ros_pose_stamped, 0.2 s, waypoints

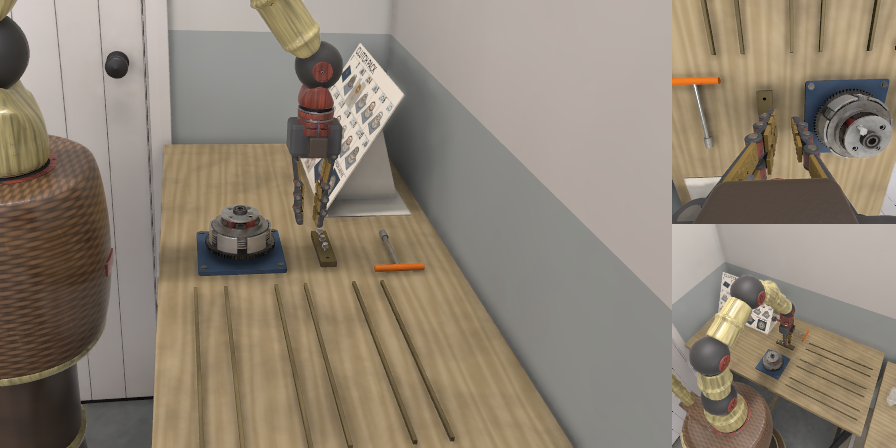R 559 53 914, -2 0 -100, -99 -12 2, 21. Base. Camera 469 -1273 1544, 10 89 -44, 100 -8 6
pose: {position: {x: 0.5587, y: 0.0533, z: 0.9141}, orientation: {x: 0.747, y: -0.665, z: -0.006, w: 0.006}}
gripper: {position: 0.0211}
base: {forward: 0.0000, left: 0.0000, turn_left: 0.000}

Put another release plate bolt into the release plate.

pose: {position: {x: 0.5858, y: 0.0566, z: 0.8940}, orientation: {x: 0.744, y: -0.668, z: 0.000, w: 0.002}}
base: {forward: -0.0002, left: 0.0000, turn_left: 0.000}
